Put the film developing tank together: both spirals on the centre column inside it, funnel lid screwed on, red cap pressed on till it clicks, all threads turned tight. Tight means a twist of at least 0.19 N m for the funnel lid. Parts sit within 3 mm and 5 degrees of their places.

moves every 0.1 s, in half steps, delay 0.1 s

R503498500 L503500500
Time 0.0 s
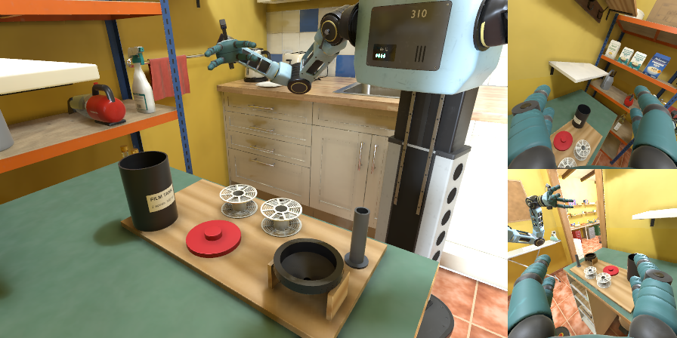C526 R484522483515507401402513486112t519434631i519566631m481566631r481434631e544550552 L531479373401507512508465593111t519566631i519434631m481434631r481566631e627536347

B501501504
B503502516
B507504532
B510506547
L503500495 B512509559
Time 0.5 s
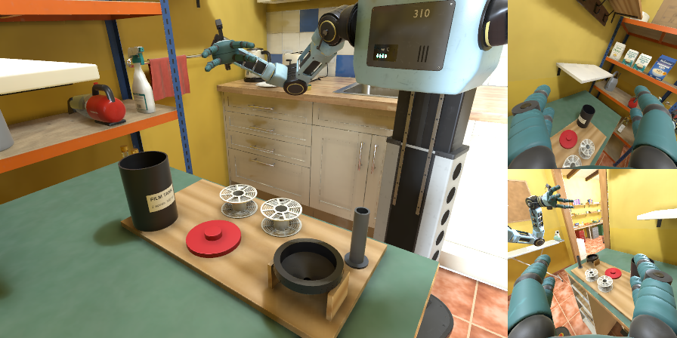C526 R482522470523507403403513478112t519434631i519566631m481566631r481434631e535550543 L538479364400507503500465594111t519566631i519434631m481434631r481566631e635536346

B514510568
R506498499 B515511572
B515510572
B514510568
B512508560
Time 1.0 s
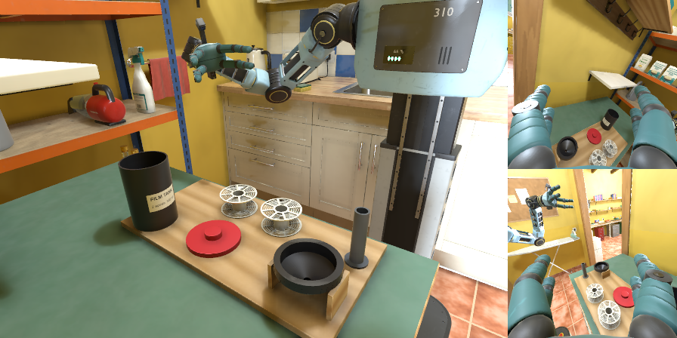C526 R483522427547507412412513454112t519434631i519566631m481566631r481434631e516550512 L564479339403507478477465591111t519566631i519434631m481434631r481566631e663536346

B510507548
B507505534
B504503518
hold
hold
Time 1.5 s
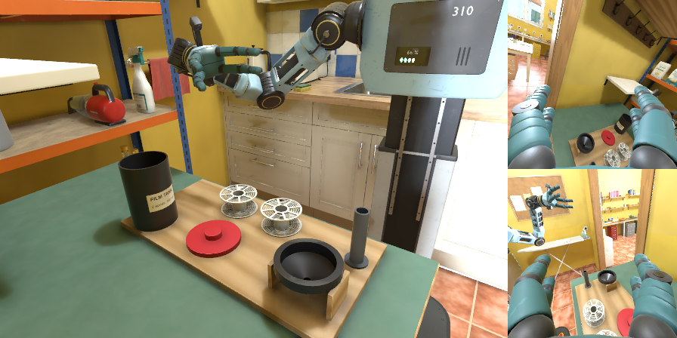C526 R487522409556507418418513445112t519434631i519566631m481566631r481434631e511550498 L577479330406507468467464588111t519566631i519434631m481434631r481566631e674536349

hold
hold
hold
hold
hold
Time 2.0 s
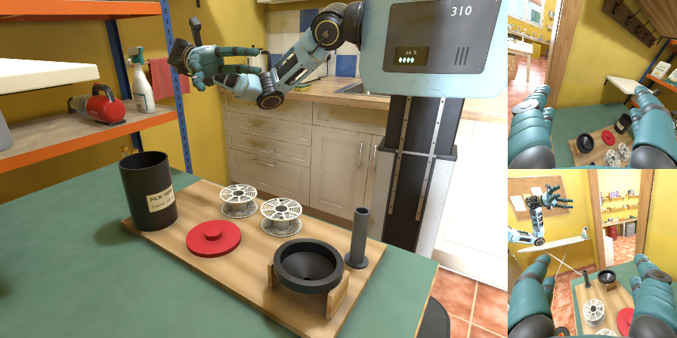C526 R486522409556507417417513445112t519434631i519566631m481566631r481434631e510550498 L577479330406507468467465588111t519566631i519434631m481434631r481566631e674536349

hold
R503510502512512501500t500505500i500495500m500495500r500505500
R504520501520522502500
R507530500529532504500t500505500
R509532501532536503500t500504500i500496500m500496500r500504500
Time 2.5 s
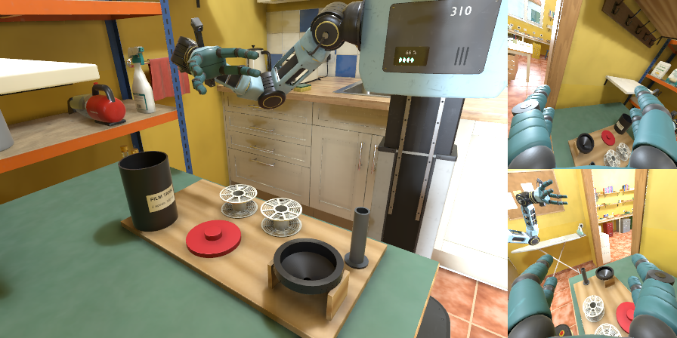C526 R487525409548515414413517454106t519439631i519561631m481561631r481439631e513550501 L577479331406507468467465588111t519566631i519434631m481434631r481566631e674536349

R509534501534538504500t500508502i500488503m500488503r500512503
R506534502534538504500t500502500i500498500m500498500r500502500
R504534501534538504500t500511501i500482502m500482502r500518502
R506534499535536503500t500497499i500504499m500504499r500496499
R506534499535536503500t500508501i500487501m500487501r500513501
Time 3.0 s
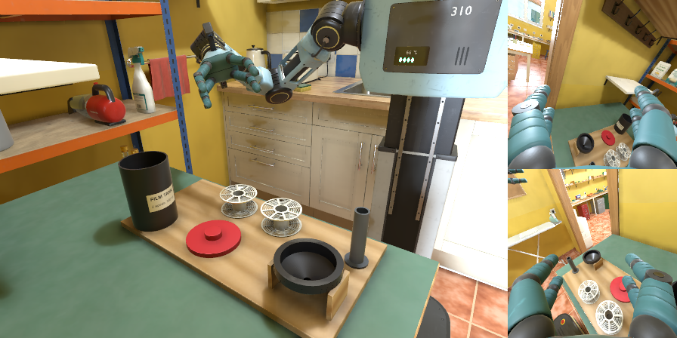C526 R487532409524537410404522483085t519448632i519549633m481549633r481451633e519548509 L577479331406507468467465588111t519566631i519434631m481434631r481566631e674536349

R506532499534536504500t500494499i500509498m500509498r500491498
R495534497534538504500
R480534493534538504500
R468534490534538504500
R463536486535538503500
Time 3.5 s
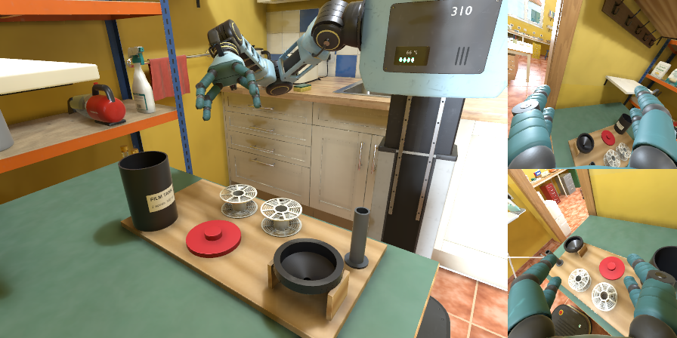C526 R484540408501558418403521513099t519442631i519557632m481557632r481443632e517541513 L577479331406507468467465588111t519566631i519434631m481434631r481566631e674536349

R464534482534538504500
R471534479534538504500
R479534478534538504500
R487534476534538504500
R499534477534538504500
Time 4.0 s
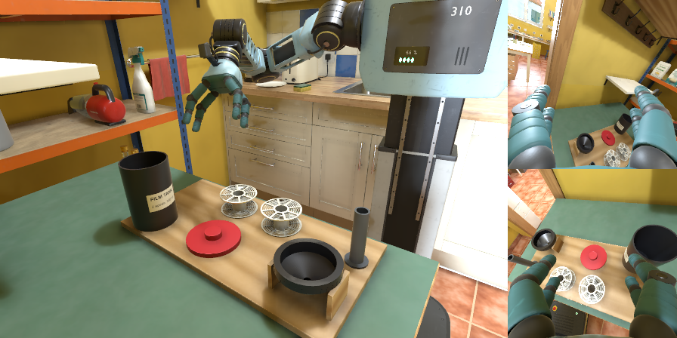C526 R478548404481575437410512541100t519442631i519558631m481558631r481442631e505530510 L577479331406507468467465588111t519566631i519434631m481434631r481566631e674536349

R508538481534536504500
R515554489529532504500
R521572498522524503500
R527594507513516502500e480466483
R530608517507508500500e497492498
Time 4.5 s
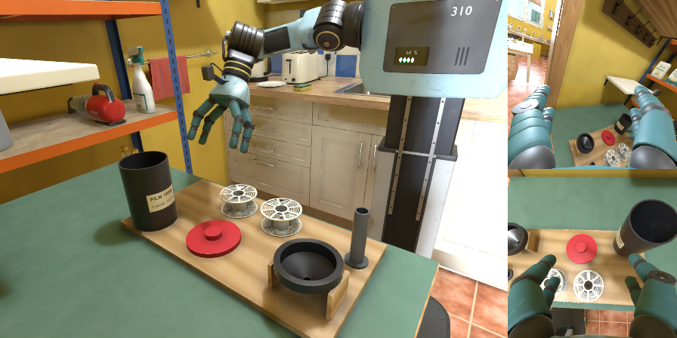C526 R480560402468584457420501560100t519442631i519558631m481558631r481442631e495517502 L577479330406507468467465588111t519566631i519434631m481434631r481566631e674536349

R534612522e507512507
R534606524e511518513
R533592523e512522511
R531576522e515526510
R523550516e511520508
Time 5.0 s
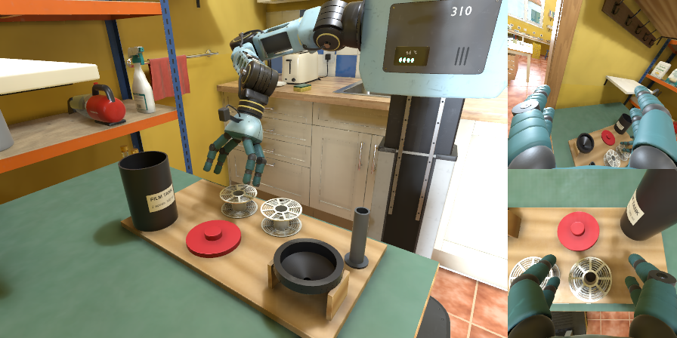C526 R486582406468585458421500561100t519442631i519558631m481558631r481442631e497520504 L577479331406507468467465588111t519566631i519434631m481434631r481566631e674536348

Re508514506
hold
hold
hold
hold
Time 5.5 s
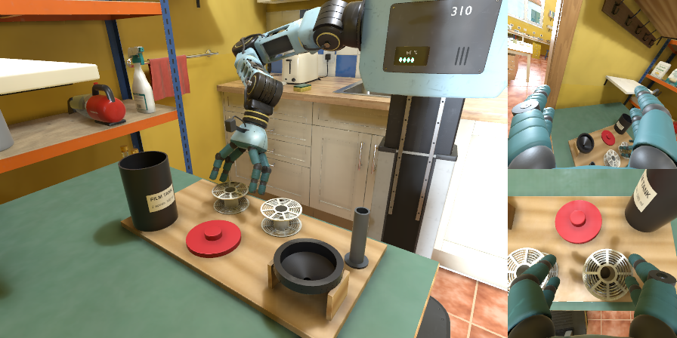C526 R487584407468585458421500561100t519442631i519558631m481558631r481442631e498522505 L577479331406507468467465588111t519566631i519434631m481434631r481566631e674536349

hold
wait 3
R483498517500502500500
R461498534500506500500
R447498546500508500500e559550545
R448500549499508502500e557542541
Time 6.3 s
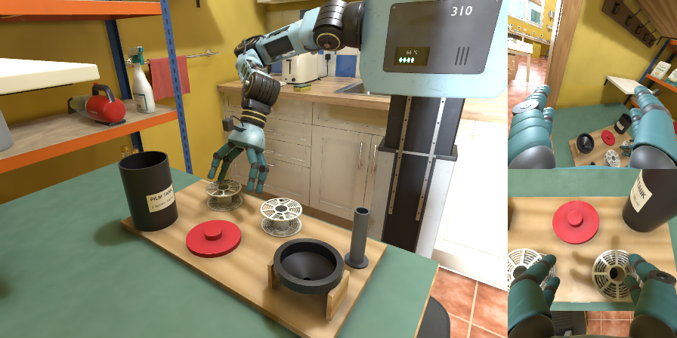C526 R484584410468585459422500562100t519442631i519558631m481558631r481442631e503526509 L577479330406507468467464588111t519566631i519434631m481434631r481566631e674536349

R463500535
R480500520
R493500507502502501500
hold
hold
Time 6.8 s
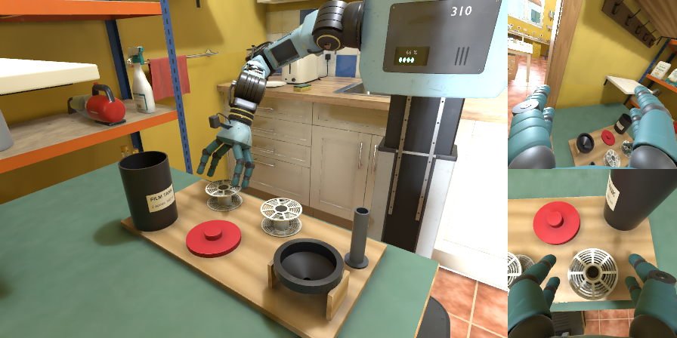C526 R478584415466585459424500564100t519442631i519558631m481558631r481442631e507530512 L577479331406507468467465588111t519566631i519434631m481434631r481566631e674536349

hold
R500516500
R498534496
R496546495
R496548495
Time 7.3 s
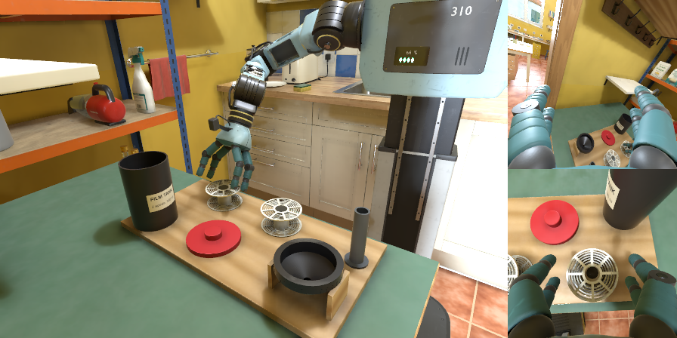C526 R477587414466585460424500565100t519442631i519558631m481558631r481442631e506530511 L577479331406507468467465588111t519566631i519434631m481434631r481566631e674536348

R496542495
R497536498
R498522499e491498491
hold
hold
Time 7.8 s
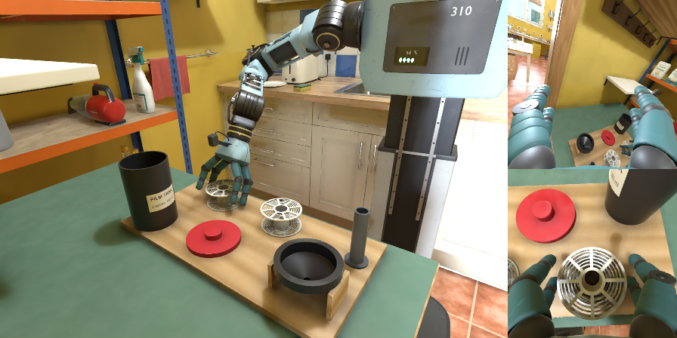C526 R476595413466585460424500565100t519442631i519558631m481558631r481442631e505530509 L577479331406507468467465588111t519566631i519434631m481434631r481566631e674536349

hold
hold
Rt500511500i500489500m500489500r500511500
hold
Rt500511500i500489500m500489500r500511500
Rt500511500i500490500m500490500r500510500
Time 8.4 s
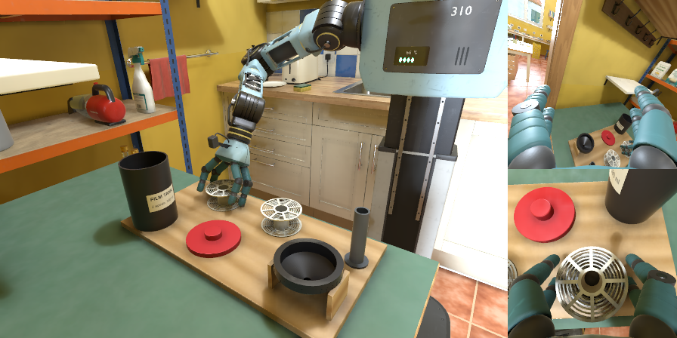C526 R476595413466585460424500565080t519453631i519549631m481549631r481451631e505530509 L577479331406507468467465588111t519566631i519434631m481434631r481566631e674536349

Rt500511500i500489500m500489500r500511500
Rt500511500i500489500m500489500r500511500
Rt500499500i500501500m500494500r500506500
Rt500502500i500496500m500498500r500501500
Rt500505500i500492500m500495500r500504500
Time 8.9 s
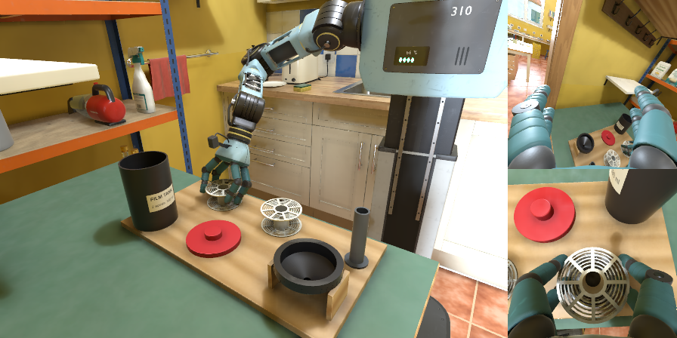C526 R476595413466585460424500565069t519458632i519543631m481541631r481461632e505530509 L577479331406507468467465588111t519566631i519434631m481434631r481566631e674536349

Rm500496500r500503500
R503488500499498502500r500504500
R504470498499496502500
R512448494496494502500m500495500
R523432485496492502500
R537428462496488502500e476480485
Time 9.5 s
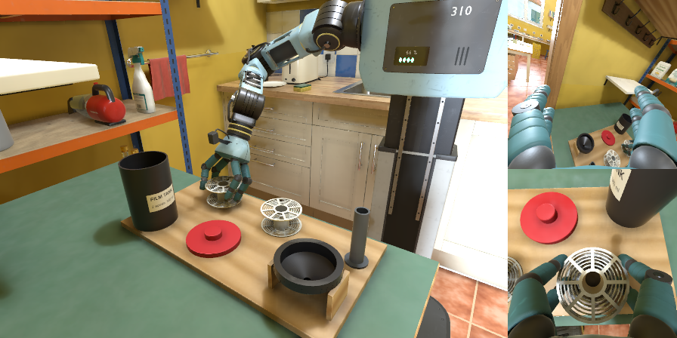C526 R477590413466584458422500563067t519459632i519542631m481540631r481461632e505530511 L577479331406507468467465588111t519566631i519434631m481434631r481566631e674536349

R550436433495486504500e443462452
R558450416495486504500e417434426
R555466419496488502500e423438418
R550476430496492502500e453488432
R551480436496492502500
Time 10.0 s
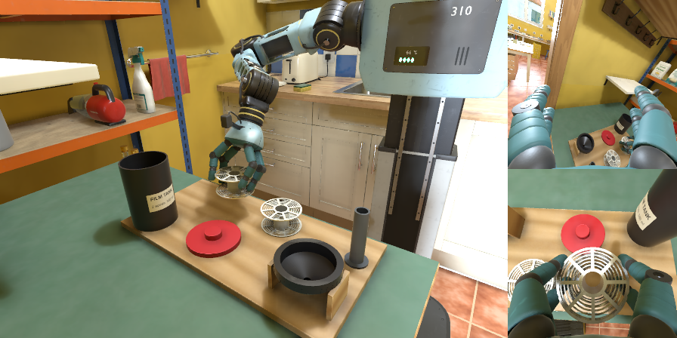C526 R487579399468582453417500556067t519459632i519542631m481540631r481461632e493521499 L577479330406507468467465588111t519566631i519434631m481434631r481566631e674536349

R567476427494490501500
R584470417494486501500
R597464409494486501500
R604460410495486504500
R611456417495486504500
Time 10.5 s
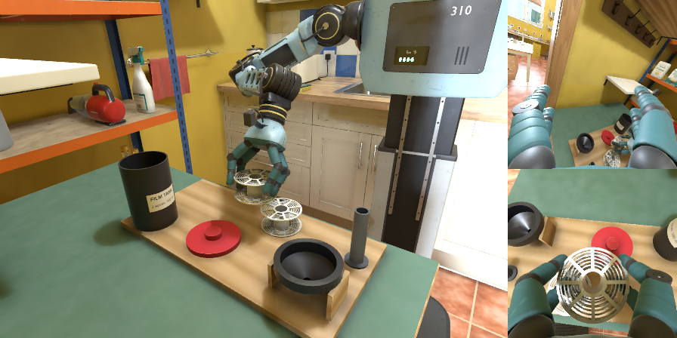C526 R500574384470581449414501551067t519459632i519542631m481540631r481461632e497544482 L577479331406507468467465588111t519566631i519434631m481434631r481566631e674536349

R614454427493484503500e529564383
R616450438493484503500e531548384
R614450444493486503500e533536388
R609450450493486503500e538528392
R603456453494488501500e539520400
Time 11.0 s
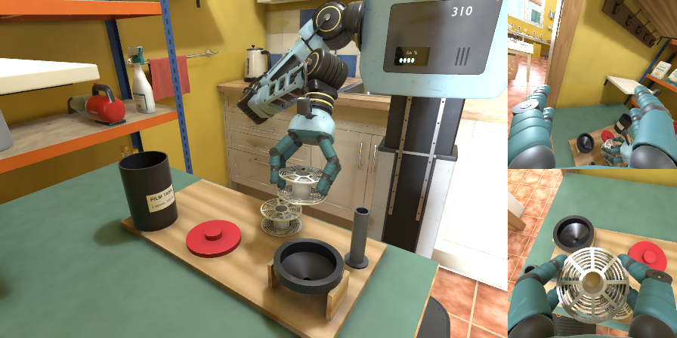C526 R525564368474578443409500542067t519459632i519542631m481540631r481461632e504554459 L577479330406507468467465588111t519566631i519434631m481434631r481566631e674536349

R591468452494488501500e538514409
R576482451494488501500e536508425
R561500455496490502500e531508446
R547516465497492500500e524506466
R530526479
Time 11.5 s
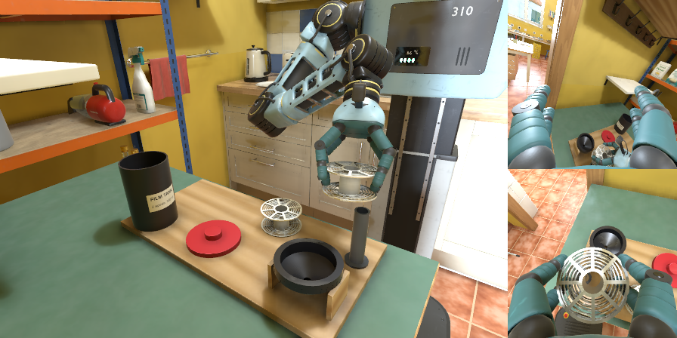C526 R539561359477576439407500536067t519459632i519542632m481540631r481461632e510556445 L577479330406507468467464588111t519566631i519434631m481434631r481566631e674536349

R516528492
R507520497
hold
hold
R500500503
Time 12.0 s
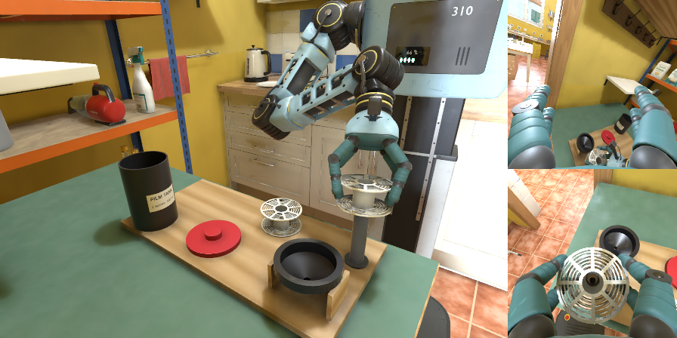C526 R542565357478576439406500534067t519459632i519542632m481540631r481461632e512557445 L577479330406507468467465588111t519566631i519434631m481434631r481566631e674536349

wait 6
R499500504
R500502503
R500506503
R500508503
R499508502
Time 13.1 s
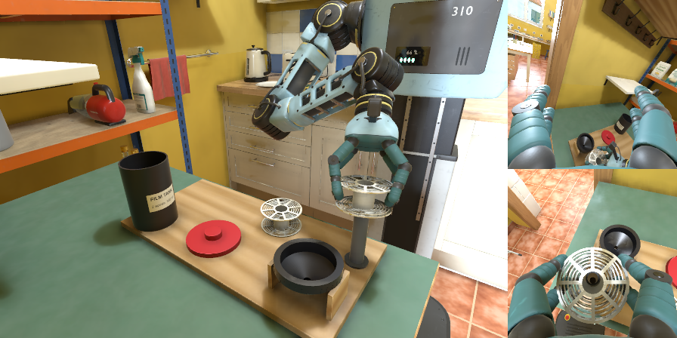C526 R542566357478576439406500534067t519459632i519542631m481540631r481461632e512558445 L577479330406507468467464588111t519566631i519434631m481434631r481566631e674536349

R500506500
R498506499
R498506499504500498500
R498508499510500497500
R498508496519500494500
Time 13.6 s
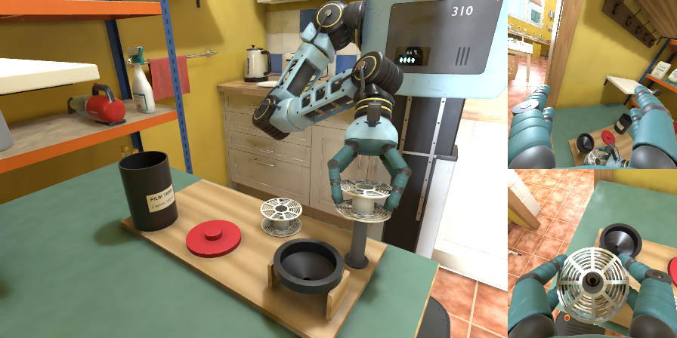C526 R542568357478576439406500534067t519459632i519542631m481540631r481461632e512558445 L577479330406507468467464588111t519566631i519434631m481434631r481566631e674536349

R498506496522500493500
R500504497517500493500
hold
hold
hold
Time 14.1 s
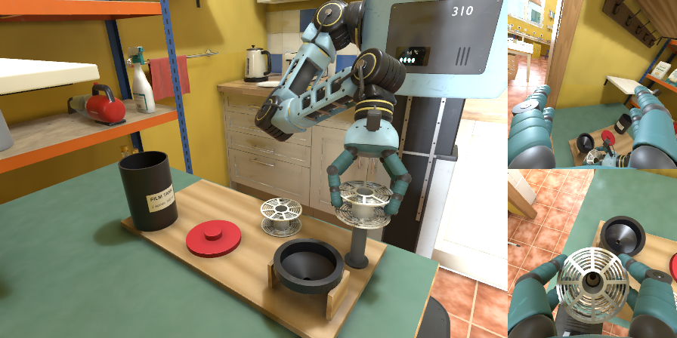C526 R542569356481583448406500534067t519459632i519542632m481540631r481461632e513557441 L577479330406507468467464588111t519566631i519434631m481434631r481566631e674536349

hold
hold
R499520502503500500500
R499540502506500499500
R499564502
R499574502e500510524
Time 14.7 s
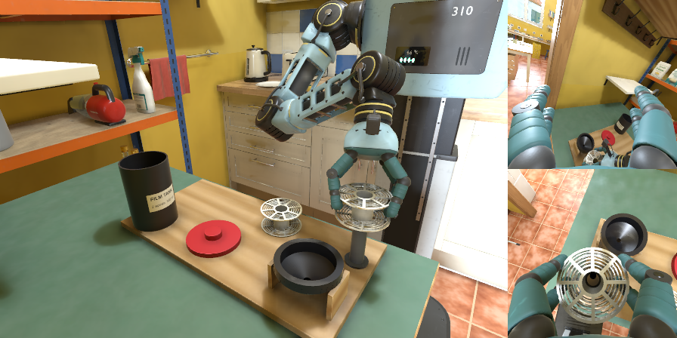C526 R542574356482585450406500534067t519459632i519542631m481540631r481461632e514558443 L577479330406507468467464588111t519566631i519434631m481434631r481566631e674536349

R499578502
R499574504
R500566503
R500556503
R500548503
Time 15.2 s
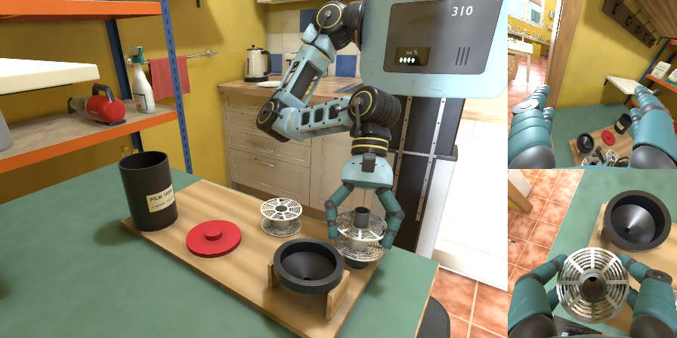C526 R541588356482585450406500534067t519459632i519542632m481540631r481461632e515561448 L577479330406507468467464588111t519566631i519434631m481434631r481566631e674536349

R500536503
R499524504
hold
hold
hold
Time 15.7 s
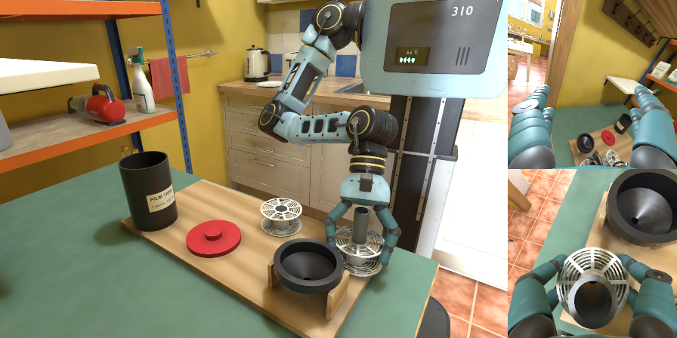C526 R541594356482585450406500534067t519459632i519542632m481540631r481461632e515561449 L577479330406507468467464588111t519566631i519434631m481434631r481566631e674536349

hold
Rt500503500i500497500m500498500r500502500
R500496503t500499500i500499500m500499500r500499500
Rt500498500i500502500m500502500r500498500
Rt500496500i500504500m500505500r500495500
Rt500490500i500511500m500512500r500487500
R500498500t500485499i500515499m500517499r500484499
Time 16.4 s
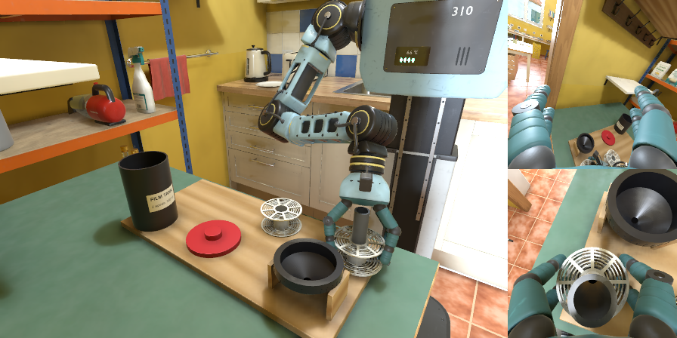C526 R541593356482585450406500534076t519454632i519546632m481545632r481456632e515561449 L577479330406507468467464588111t519566631i519434631m481434631r481566631e674536349

Rt500489499i500510499m500512499r500488499
Rt500495499m500506499
R500494503t500497500i500503500m500503500r500496500
R500472503500498500500t500498500
R499444504500496500500e487486483
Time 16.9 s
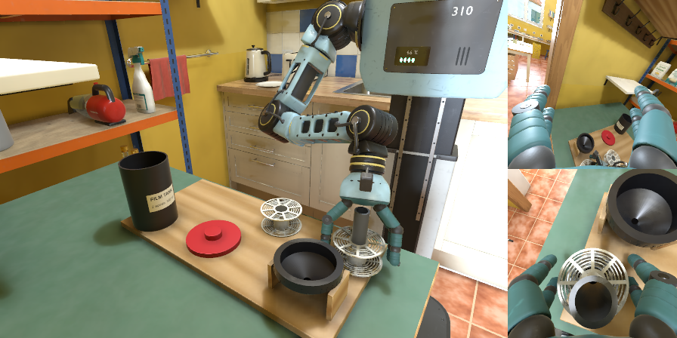C526 R542592356482585450406500534099t519442631i519558631m481557631r481443631e515561449 L577479330406507468467464588111t519566631i519434631m481434631r481566631e674536349

R495416507e482480477
R490400515500494500500e476476478
R472398532500492500500e467474498
R454410553500492500500e454472526
R434438576502492501500
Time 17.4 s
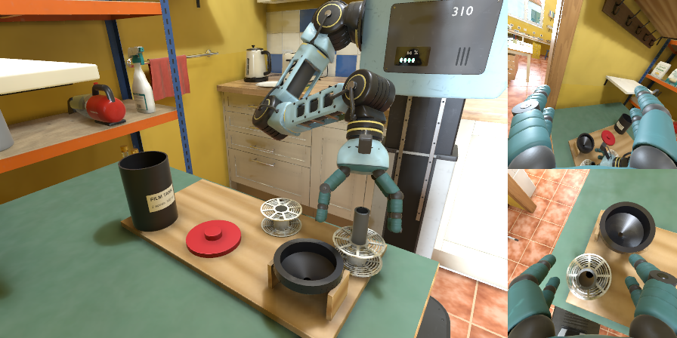C526 R538575359484585449405500530100t519442631i519558631m481558631r481442631e510557448 L577479330406507468467464588111t519566631i519434631m481434631r481566631e674536349

R420466588502492501500
R407490589502492501500
R402506582500492500500
R401518577500494500500
R409526573502494501500e459426623
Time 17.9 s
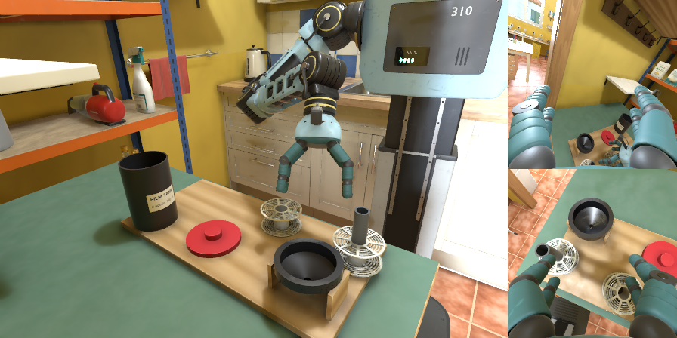C526 R520572375487585448403500525100t519442631i519558631m481558631r481442631e499549471 L577479331406507468468465588111t519566631i519434631m481434631r481566631e674536349

R428536566502494501500
R447546560
R471554551
R491554540
R501540526
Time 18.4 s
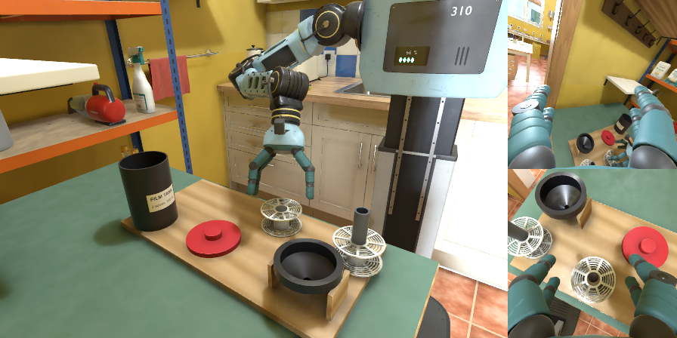C526 R510581387488585448402500522100t519442631i519558631m481558631r481442631e495537488 L577479331406507468467465588111t519566631i519434631m481434631r481566631e674536349

R504522515
hold
hold
hold
R501518498
R499536494
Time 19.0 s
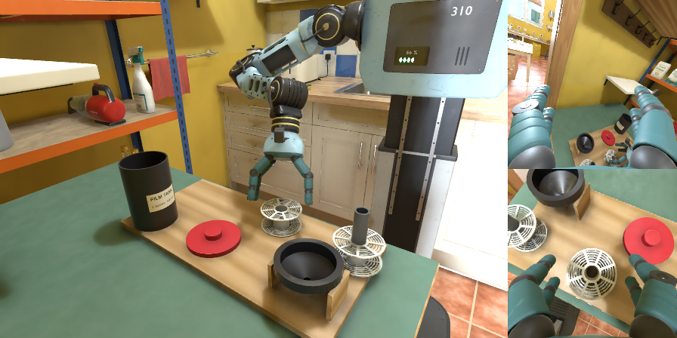C526 R511584388488585449403500522100t519442631i519558631m481558631r481442631e496537490 L577479330406507468467465588111t519566631i519434631m481434631r481566631e674536349

R500548493
R500548493
R500542493
R501536496
hold
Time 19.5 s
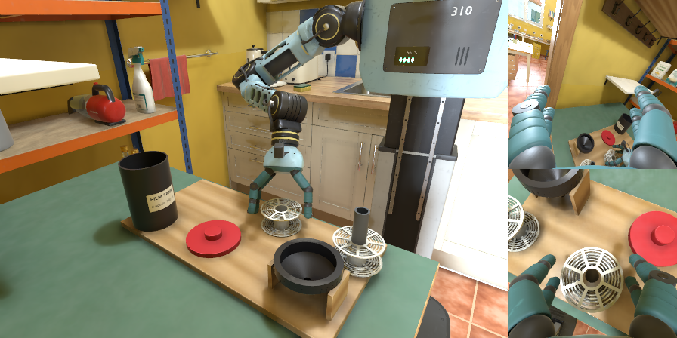C526 R510593386488585449403500522100t519442631i519558631m481558631r481442631e498542489 L577479330406507468467465588111t519566631i519434631m481434631r481566631e674536349

R502512501
hold
hold
hold
Rt500507500i500494500m500494500r500506500
Rt500513500i500488500m500488500r500512500
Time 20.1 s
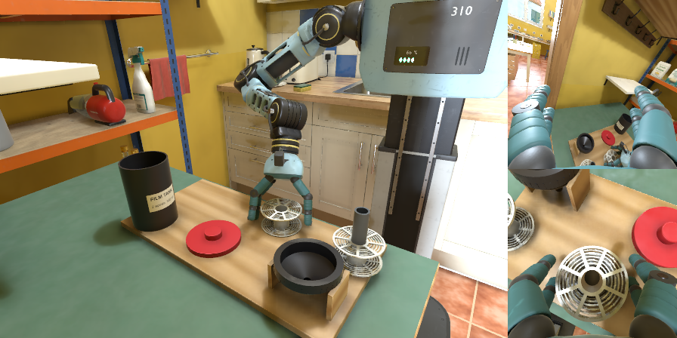C526 R510595386488585449403500522100t519442631i519558631m481558631r481442631e499543489 L577479331406507468467465588111t519566631i519434631m481434631r481566631e674536349

Ri500488500m500488500
Rt500512500i500488500m500488500r500511500
Rt500512500i500488500m500488500r500511500
Rt500512500i500488500m500488500r500512500
Rt500501500i500499500m500494500r500506500
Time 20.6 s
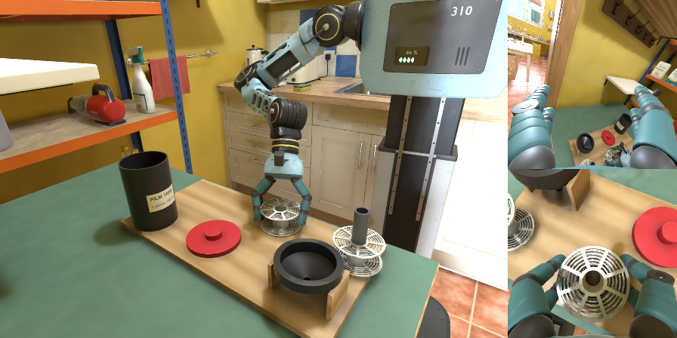C526 R510595386488585449403500522068t519459631i519543631m481542631r481458631e499543489 L577479330406507468467465588111t519566631i519434631m481434631r481566631e674536349

Rt500503500i500495500m500497500
R502496501t500506500i500491500m500494500r500504500
R502480501497500500500i500491500m500495500
R500460500497502500500
R500436497496504502500m500494500
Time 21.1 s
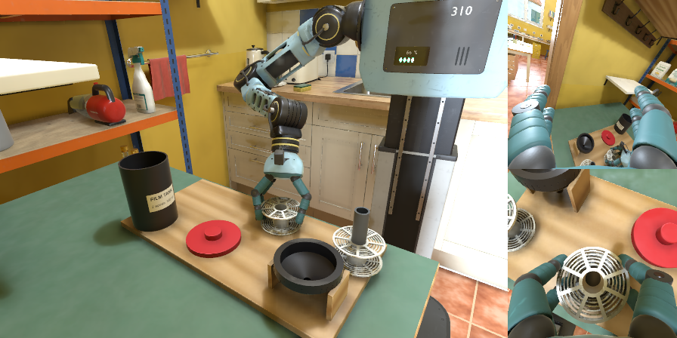C526 R510593386488585448403500522067t519459631i519542631m481540631r481461631e498542489 L577479330406507468467465588111t519566631i519434631m481434631r481566631e674536349

R498420489494504501500
R505408469493506503500
R513404448490506503500e495526438
R535408434490508503500e506548409
R560418427490508503500e517556390
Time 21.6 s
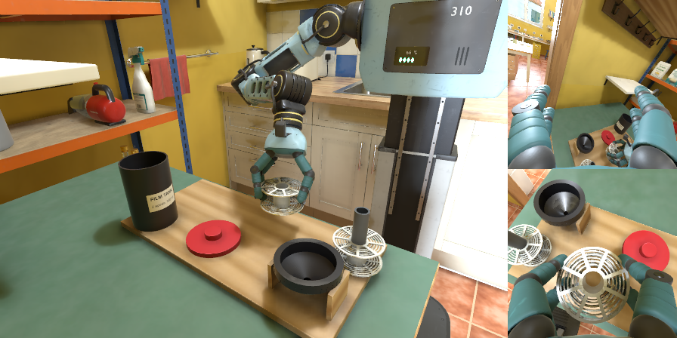C526 R512574378484582444404500527067t519459631i519542631m481540631r481461631e497544481 L577479331406507468467465588111t519566631i519434631m481434631r481566631e674536348

R583430432490508503500e531560377
R597438437490506503500e539554373
R603444446490506503500e543544378
R598450452490504503500
R587464454492504501500
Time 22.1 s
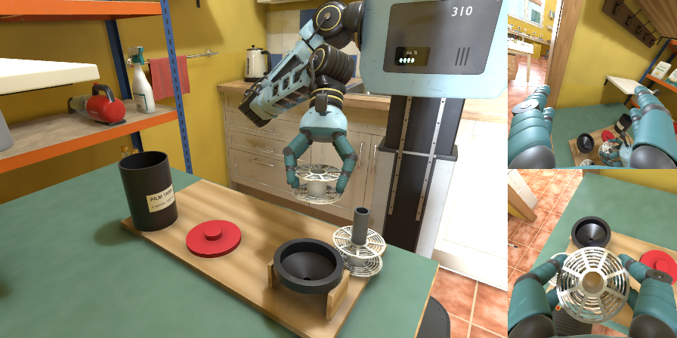C526 R529564367480578441405499531066t519459631i519542631m481540631r481461631e504554458 L577479330406507468467464588111t519566631i519434631m481434631r481566631e674536348

R575478453492504501500
R561496455494504501500
R548512463494504501500
R532524476
R518528488
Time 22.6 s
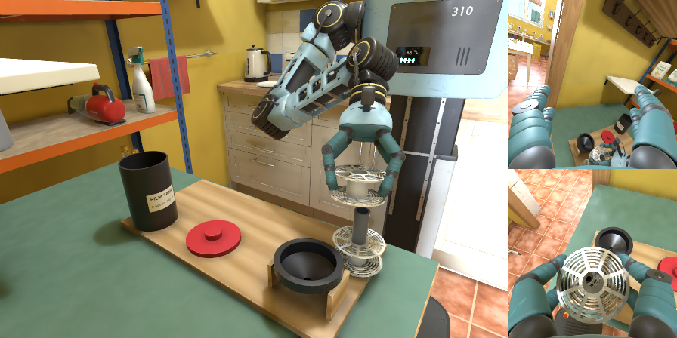C526 R541563357477576439406500534066t519459631i519542631m481540631r481461631e512558445 L577479330406507468467464588111t519566631i519434631m481434631r481566631e674536348

R507522497
hold
hold
R500500503
hold
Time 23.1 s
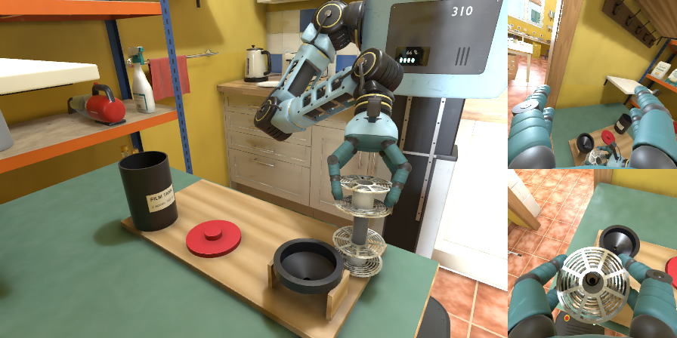C526 R542566357478575438406500534066t519459631i519542631m481540631r481461631e513559446 L577479330406507468467464588111t519566631i519434631m481434631r481566631e674536349

hold
R500500503e495494497
R502504501501500498500
R502506501
R502508501
R502508501
R500506500
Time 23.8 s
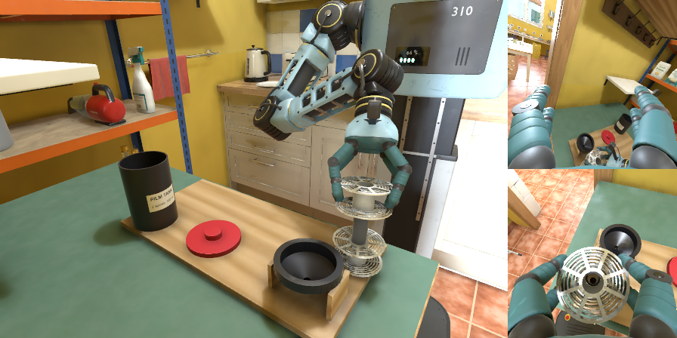C526 R542567357478576439406500534066t519459631i519542631m481540631r481461631e512558446 L577479330406507468467464588111t519566631i519434631m481434631r481566631e674536349

R500506500503500500500
R498506499507500497500
R498508499512500497500
R498508496520500492500
R498506496520500492500
